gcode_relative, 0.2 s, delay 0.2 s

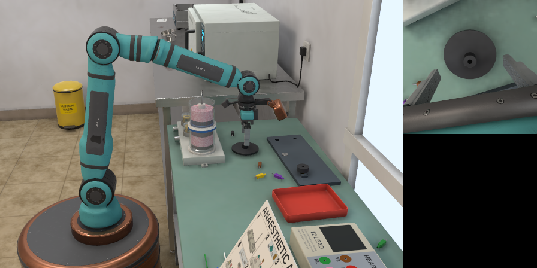R 659 111 65, 0 0 -100, -10 100 0, 110. Base. Camera 685 -1605 849, -11 90 -41, 99 11 -1

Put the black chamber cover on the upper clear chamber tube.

G91 G1 X-0.2 Y0.2 Z-14.7 A0.0 B0.0 C0.0 S70.0
